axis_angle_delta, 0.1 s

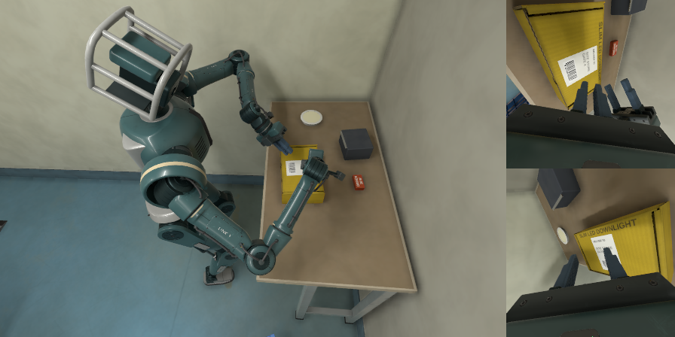R 518 -113 162, 29 64 -71, -28 -65 -70, 47. L 440 -34 165, 57 -42 -71, 58 -41 71, 12. Base. Camera 225 -693 965, 7 60 -79, 98 -20 -7

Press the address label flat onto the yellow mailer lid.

right position: -0.9 -1.9 2.1; rotation: 0.29 -0.01 0.96 0.2; gripper: 5.9
left position: -0.3 0.9 2.4; rotation: -0.04 0.10 -0.99 0.5; gripper: 5.2
base: 0.0 0.0 0.0
